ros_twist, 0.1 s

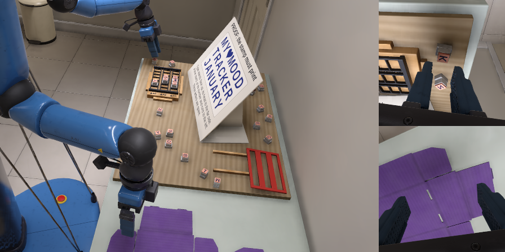R 300 -420 127, 0 0 -100, 50 87 0, 94. L 540 370 72, 30 -16 -94, 49 87 0, 28. Base. Camera 198 -880 839, 30 68 -67, 95 -30 12

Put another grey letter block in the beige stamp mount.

right_twist: {linear: {x: 0.000, y: 0.000, z: 0.000}, angular: {x: 0.00, y: 0.00, z: 0.00}}
right_gripper: {position: 0.094}
left_twist: {linear: {x: 0.000, y: -0.001, z: -0.068}, angular: {x: 0.00, y: 0.00, z: 0.00}}
left_gripper: {position: 0.028}
cmd_vel: {linear: {x: 0.000, y: 0.000}, angular: {z: 0.00}}
